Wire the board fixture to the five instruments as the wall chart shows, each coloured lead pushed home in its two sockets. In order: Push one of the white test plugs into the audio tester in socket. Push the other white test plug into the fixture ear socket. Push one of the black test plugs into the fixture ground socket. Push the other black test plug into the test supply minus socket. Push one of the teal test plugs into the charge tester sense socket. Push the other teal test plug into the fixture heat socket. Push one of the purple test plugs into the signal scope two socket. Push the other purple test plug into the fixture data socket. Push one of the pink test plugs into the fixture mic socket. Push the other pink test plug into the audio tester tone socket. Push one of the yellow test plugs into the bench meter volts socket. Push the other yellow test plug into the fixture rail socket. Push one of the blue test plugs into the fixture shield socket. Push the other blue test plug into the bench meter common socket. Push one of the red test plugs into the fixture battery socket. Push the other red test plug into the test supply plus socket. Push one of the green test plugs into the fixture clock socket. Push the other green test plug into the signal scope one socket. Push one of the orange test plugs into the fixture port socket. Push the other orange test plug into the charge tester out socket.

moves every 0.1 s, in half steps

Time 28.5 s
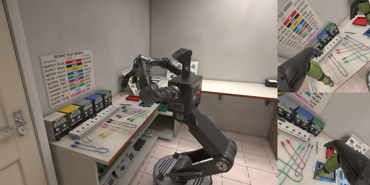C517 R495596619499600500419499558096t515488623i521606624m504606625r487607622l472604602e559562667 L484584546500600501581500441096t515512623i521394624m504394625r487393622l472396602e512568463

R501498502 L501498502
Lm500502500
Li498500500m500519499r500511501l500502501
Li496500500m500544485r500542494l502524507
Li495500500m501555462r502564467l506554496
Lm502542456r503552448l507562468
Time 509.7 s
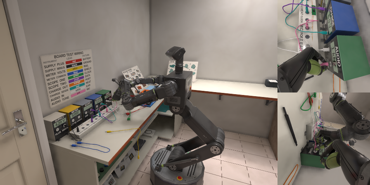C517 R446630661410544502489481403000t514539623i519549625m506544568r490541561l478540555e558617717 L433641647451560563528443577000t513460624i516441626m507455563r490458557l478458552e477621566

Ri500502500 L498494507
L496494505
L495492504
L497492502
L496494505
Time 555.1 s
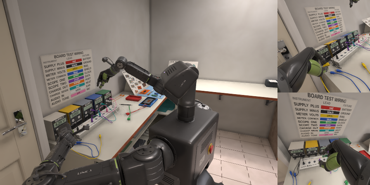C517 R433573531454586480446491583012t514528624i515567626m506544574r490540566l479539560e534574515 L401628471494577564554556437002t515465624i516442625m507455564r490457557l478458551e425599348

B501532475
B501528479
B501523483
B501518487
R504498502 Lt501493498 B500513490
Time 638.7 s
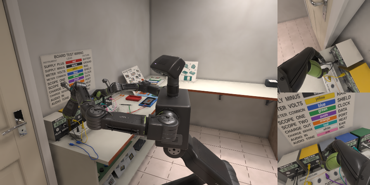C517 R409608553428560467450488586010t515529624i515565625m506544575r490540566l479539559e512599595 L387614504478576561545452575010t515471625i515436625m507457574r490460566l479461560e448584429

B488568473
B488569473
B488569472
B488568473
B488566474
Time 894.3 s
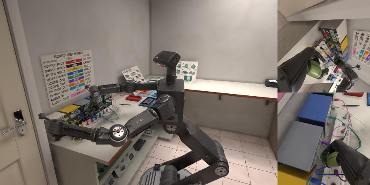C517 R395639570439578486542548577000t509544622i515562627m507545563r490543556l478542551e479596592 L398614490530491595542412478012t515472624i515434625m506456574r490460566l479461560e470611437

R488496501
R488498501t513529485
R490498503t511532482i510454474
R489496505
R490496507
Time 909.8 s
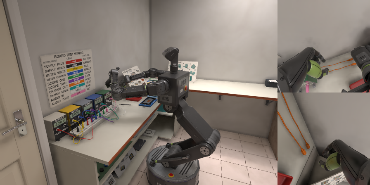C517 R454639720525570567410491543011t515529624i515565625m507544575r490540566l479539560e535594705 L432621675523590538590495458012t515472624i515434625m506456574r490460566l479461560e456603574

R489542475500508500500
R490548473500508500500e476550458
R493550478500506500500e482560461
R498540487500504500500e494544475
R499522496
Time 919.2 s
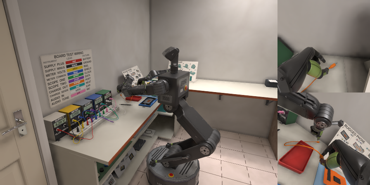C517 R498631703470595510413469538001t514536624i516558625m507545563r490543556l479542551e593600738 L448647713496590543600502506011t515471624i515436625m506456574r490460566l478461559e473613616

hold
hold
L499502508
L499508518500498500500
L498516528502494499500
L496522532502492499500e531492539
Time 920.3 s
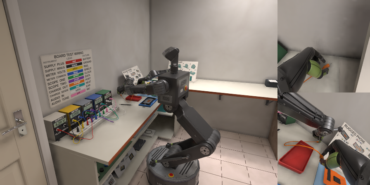C517 R498631703470595510413469538001t514536624i516558625m507545564r490543556l479542551e593600738 L447653721494590544600501510011t515471624i515436625m506456574r490460566l478461559e479611624

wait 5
L499498496
hold
hold
hold
L500500497
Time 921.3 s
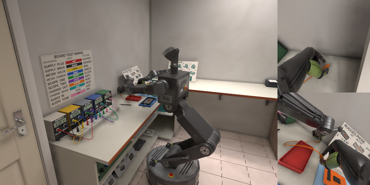C517 R498631703470595510413469538001t514536624i516558625m507545564r490543556l479542551e593600738 L446653720494590543600501510011t515471624i515436625m506456574r490460566l478461559e479611624

L502502496
L502504496e498494501
L500506497e498490501
L499504498e501496502
L500506497e502500503
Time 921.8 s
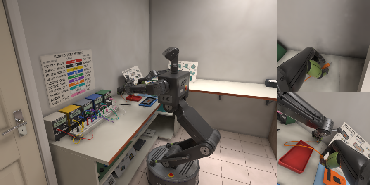C517 R498631703470595510413469538001t514536624i516558625m507545564r490543556l479542551e593600738 L446655720494590544600502510011t515471624i515436625m506456574r490460566l478461559e478611624

L500508497
L500506497
L500506497
L502506499
L500498497
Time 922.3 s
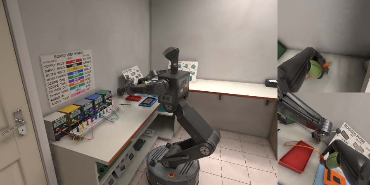C517 R498631703470595510413469538001t514536624i516558625m507545564r490543556l479542551e593600738 L447657720494590544600502510010t516471624i515436625m506456574r490460566l478461559e479611624

Lt500498500i500502500
Lt500493499i501506499m500500498r500499498l501500498
Lt500489497i501510497m500500497r500500497
Lm500500497l501500497
Lt500493498i500506498m500500497r500500497
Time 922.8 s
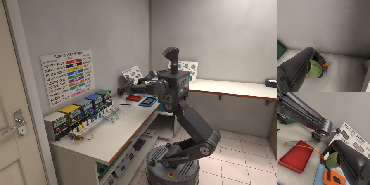C517 R498631703470595510413469538001t514536624i516558625m507545564r490543556l479542551e593600738 L446657720495590543600501510001t515465623i516441624m506456571r490460563l479461557e478611624

Lt500499500i500501500m500500497r500500497l501500498
Lt500505502i499495502m500500497r500500497l500500498
Lr500499498l500499499
Lm500500501r500499501l500500501
Li500498500m500501503r500499503l500500502
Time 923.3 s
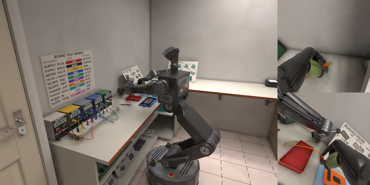C517 R498631703470595510413469538001t514536624i516558625m507545564r490543556l479542551e593600738 L446656720494590543600501510007t515469624i515437625m506456569r490459561l479460556e478611624

Lr500500503l500501503
Lm500500503
Lt500503500i500499500m500500502r500500502l500500502
Lt499495500i500504500m500500503r500500502l500500502
hold
Li500505500
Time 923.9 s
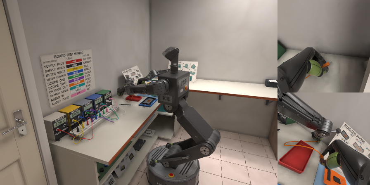C517 R498631703470595510413469538001t514536624i516558625m507545564r490543556l479542551e593600738 L447656720495590544600501510003t515466625i516440625m507457574r490459565l478461560e478611624

Lt500495500i501505500
Li500501500
Lt500493498i501505498m500500499l501500499
Lt501487495i502511495m500500497r500500497l501500497
Lt501483493i503516493
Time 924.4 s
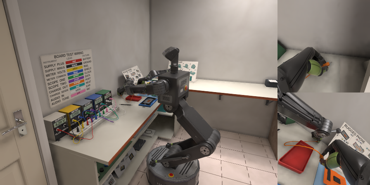C517 R498631703470595510413469538001t514536624i516558625m507545564r490543556l479542551e593600738 L447656720495590543600501510000t516464624i516441625m507457573r490459564l479461558e478611624

Lt501484494i502515494m500500497
Lt500490497i501510497m500500497r500500497l501500497
Lt500494498i501506499m500500497
Lm500500497r500500497
Li501507498m500500497r500500497l500500498
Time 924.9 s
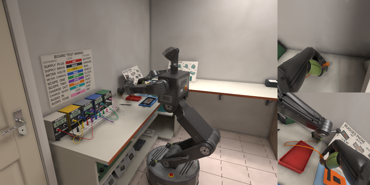C517 R498631703470595510413469538001t514536624i516558625m507545564r490543556l479542551e593600738 L446656720494590543600501510000t516464624i516441626m507456568r491460560l480461554e478611624

Lm500500497l500499498
hold
R500496497i501492497 L502496496t500493498i501507498m500499497r499499499l500499499
R499488498494508502500t502508498 L503482480t500492497i501508497r499499499
R497478500487516502500i502491497m500500499 L502462459m500499498l500499499
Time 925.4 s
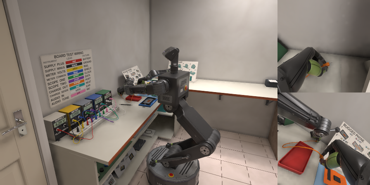C517 R498630703470595508415469542001t514535624i516558625m507545564r490543556l479542551e593600738 L447654718494590543600501510001t515464624i516442625m507455564r490459558l479459552e477611622

R490464500482522503500 L498438440t501491497i501509497r500499499l500499499
R484450499480528503500 L497422428t502488497i502511497m500500499r500499499
R480440500478530504500 L494410428502500496500t502486496i502513496r500499499l500499499e454464437
R478434501480530503500 L490406433504500492500t502485495i503515494r500499499e461460440
R476430501482528503500 L486402436509496481500t502483494i503517493e467462442
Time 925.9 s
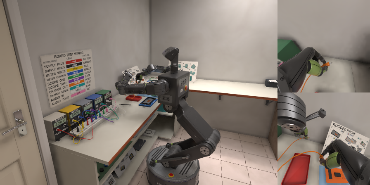C517 R493615704467594497430478568001t514535624i517558625m507545563r490543556l479542551e584595737 L445633700498589546599497511000t515463624i516442625m507455563r490458556l478458551e464604605

R472428498484528502500 L482402439513494471500t502481493i503519492e473468443
R470426500485528503500 L479400438518494467500e477472445
R467426499486528505500 L478400439517494465500t503481493e482468451
R466426500486528505500 L477400445517494465500i503518493
R464426499489528505500e446454470 L475402446515494467500
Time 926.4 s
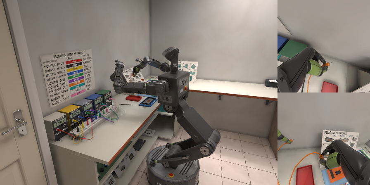C517 R484595704462592493452487587001t514535624i517558625m507545563r490543556l479542551e570585732 L439606685521578559592464515000t515463624i516442625m507455563r490457556l478458551e458595591

R463424500490530507500e449450468 L474400447515494467500t502487496i502512496
R463424500490532507500e457442465 L473400450514492465500t501493497i501508497
R463424500490532510500e466430460 L475402452512492466500
R466426500494532512500e474424457 L477406455512494469500
R476442501495526511500e478446464 L484428467509494476500t502491498
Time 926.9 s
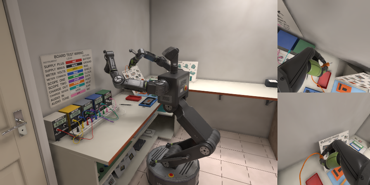C517 R474577704454589497477492597001t514535624i517558625m507545563r490543556l479542551e559567722 L432582673537562569577438515001t515464624i516442625m507455563r490457556l478458551e458583587

R486462501498518507500e484472475 L491454482504496485500
R494484502e491490487 L497478492
R501494502500502503500 L502492499502500499500
hold
L504498499500500500500
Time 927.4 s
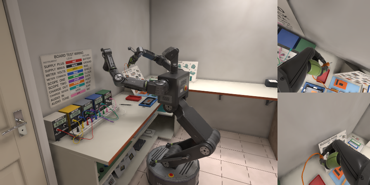C517 R471572704450587499486493599001t514535624i517558625m507545563r490543556l479542551e557563718 L431576671541558571572432515001t515464624i516442625m507455563r490457556l478458551e459580588

hold
R502498499
B496506504
B489516512
B481526520
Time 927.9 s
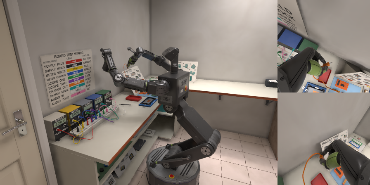C517 R469572698450587498483493598001t514535624i517558625m507545563r490543556l479542551e555563714 L430576664539559571571432517001t515464624i516442625m507455563r490457556l478458551e459580582

B475535527
L499496486 B469543533
B465548537
B464549538
B465549538
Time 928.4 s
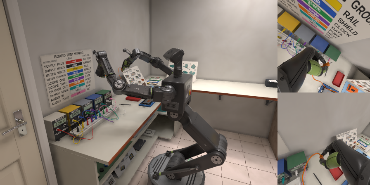C517 R459572650451587492470492595001t514535624i517558625m507545563r490543556l479542551e543563682 L424576611529558576568432526001t515464624i516442625m507455563r490457556l478458551e464580538

Rt502509498i500493498l500500499 B467546535
B470541531
B476533526
B483524519
B490513511
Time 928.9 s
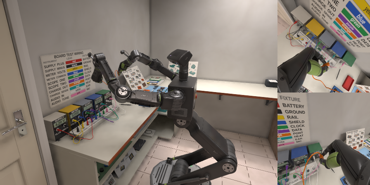C517 R456571615452587487461492592001t515536624i516559625m507545563r490543556l478542551e535564653 L425576573521558579566432532001t515464624i516442625m507455563r490457556l478458551e473579502

hold
hold
hold
hold
Rt502507497i502491497
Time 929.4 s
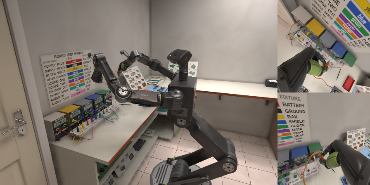C517 R456572616452587487461493592001t515536624i516559625m507545563r490543556l478542551e535564651 L425576573521558579565432533001t515464624i516442625m507455563r490457556l478458551e473580500

hold
hold
hold
hold
hold
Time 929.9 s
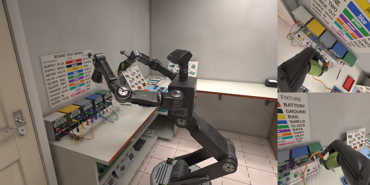C517 R456572616452587487461493592001t515535624i517558625m507545563r490543556l478542551e535563651 L425576573521558579565432533001t515464624i516442625m507455563r490457556l478458551e473580500

hold
hold
hold
hold
hold
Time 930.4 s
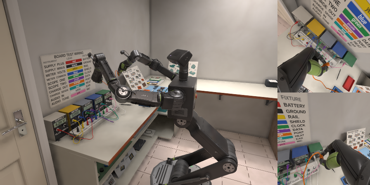C517 R456572616452587487461492592001t515535624i517558625m507545563r490543556l478542551e535563651 L425576573521558579565432533001t515464624i516442625m507455563r490457556l478458551e473580500

R498518497498506504500e499500498 L506516495502498493500
R491544492496514505500e495504496 L511538492508496487500
R484572485496520508500e483520490 L517560485510494480500
R479590481495522511500e471542487 L520576480511492477500
R479600481494522512500e467552485 L522582479507492480500t502490497
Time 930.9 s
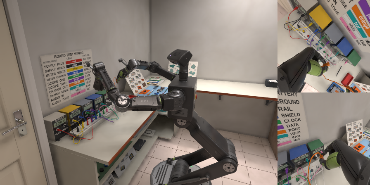C517 R451589613444583492476494597001t515535624i517558625m507545563r490543556l478542551e532568650 L429591570525548584552420531001t515464624i516442625m507455563r490457556l478458551e473591493

R480600483494522512500e469550481 L526580481505492484500
R481600484494522512500 L529578482502494486500t502491497i501508498
R481600484495522514500 L529580482501494487500
R483600487495522514500 L529580482497492490500t501492497
R485602489495520514500 L530582480495492494500
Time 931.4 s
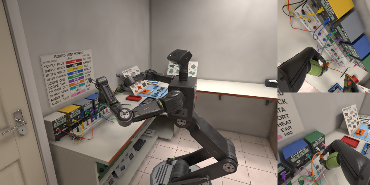C517 R444618609434575500497497600001t515535624i517558625m507545563r490543556l478542551e523584643 L436613564524545586540415533000t516463624i516441626m507455563r490457556l478458551e477608481

R487602489494516512500 L532584479494492495500
R490596493494512509500 L530582480492490496500
R495570496498508507500 L524564485492492499500
R500542500500502503500 L516540491493496500500
R501518502t501508498 L509518496
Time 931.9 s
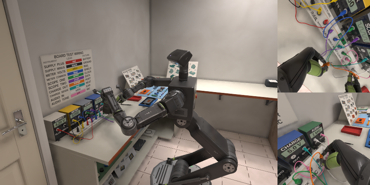C517 R441637607429571504505500600001t515535624i517558625m507545563r490543556l478542551e520599639 L442631560519549585536416540000t516464624i516441626m507455563r490457556l478458551e482617472

hold
hold
L501496502
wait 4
R504498502 L504496502
L504496505
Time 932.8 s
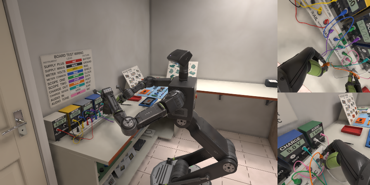C517 R441637607430571503505500600001t515535624i517558625m507545563r490543556l478542551e520600639 L442631560519549585536416541000t516464624i516441626m507455563r490457556l478458551e482618472

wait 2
L503498500
hold
R497498502
R490500503
R481506504e496496491
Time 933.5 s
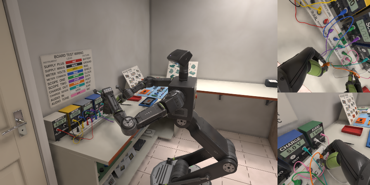C517 R440638608430571504505500600001t515535624i517558625m507545563r490543556l478542551e520600638 L442631560519549585536416541000t516464624i516441626m507455563r490457556l478458551e482618472

R469510505498500501500 Le500496497
R472508506 Lt500493498i502509496
R484508505500500503500t501509498
R494508502t501508498
hold
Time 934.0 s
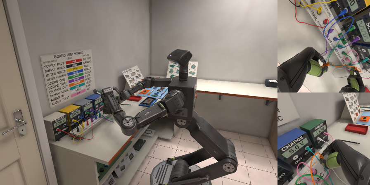C517 R434641609429570503505500600001t515536624i517558625m507545563r490543556l478542551e519600635 L442631560519549585536416541001t515464624i516442625m507455563r490457556l478458551e482617472

hold
hold
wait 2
R504500502
R504502502
R503504500
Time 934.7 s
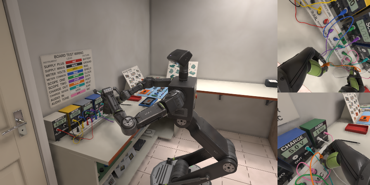C517 R434641609429570503505500600001t515536624i517558625m507545563r490543556l478542551e519601635 L442631560519549585536416541001t515464624i516442625m507455563r490457556l478458551e482617472

R503506500
R503506500
R503504500 Lt502492498i501508498
hold
hold
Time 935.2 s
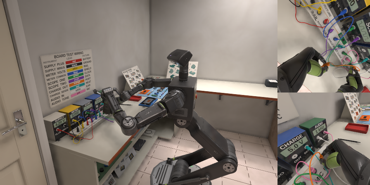C517 R434643609429570503505500600001t515536624i517558625m507545563r490543556l478542551e519601635 L442631560519549585536416541001t516464624i516442625m507455563r490457556l478458551e482617472

hold
hold
hold
R501502502t501514495i501487495m500500501l500500501
R498506501t502517494i502483494
R500506500t502519493i503481493
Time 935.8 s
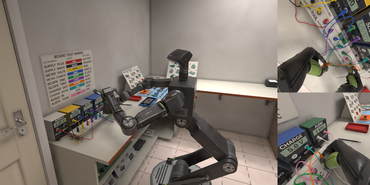C517 R434643609428570503505500600000t515536624i516558625m507545563r490543556l478542551e519602635 L442631560519549585536416541001t516464624i516442625m507455563r490457556l478458551e482617472

R502506499t503523491i504478490
Rt503527488i505474487m500500499
R503506500499500498500t504530486i505471485
R506506501t504534483i505468482l500500499
R506508501t505537480i507465479e503518500
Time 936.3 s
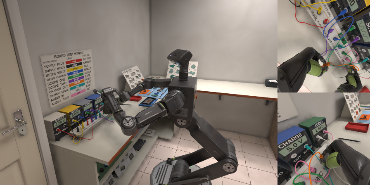C517 R434644609429570503505501600000t515537624i516557625m507545563r490543556l478542551e519602635 L442631560519549585536416541001t516464624i516442625m507455563r490457556l478458551e482617472

R503506500e502520499
R502506499e502520496
R499506498e501516494
R499508498e498506494
R502510499
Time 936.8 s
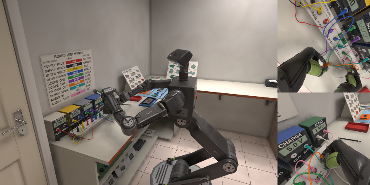C517 R434644608429570503505501600000t515537624i517557625m507545563r490543556l478542550e519606634 L442631560519549585536416541001t516464624i516442625m507455563r490457556l478458551e482617472

hold
R503510500
hold
hold
R500512497
